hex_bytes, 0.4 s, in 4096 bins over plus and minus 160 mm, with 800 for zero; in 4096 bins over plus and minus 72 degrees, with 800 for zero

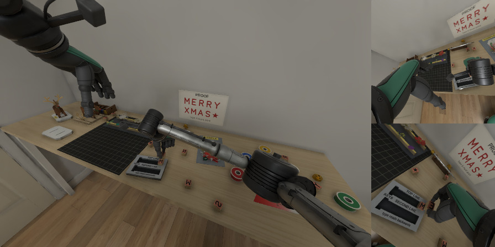R -97 396 381, -2 99 -12, 17 12 98, 11, tips 15 30 124, 15 66 125, 7 45 62, -11 42 56, -22 42 51. L -223 131 307, 0 100 0, 9 0 -100, 96, tips 15 12 123, 21 -106 124, 4 -106 125, -13 -107 122, -28 -104 102. Base. Head -5 26. Camera 476, 1 54 84, 100 -1 0

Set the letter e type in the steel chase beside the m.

9AB7D88A4800800800FFF800800800800800800800800800800800800800800800800800800800800800000800800800800800800800800800800800800800800800800800800800800
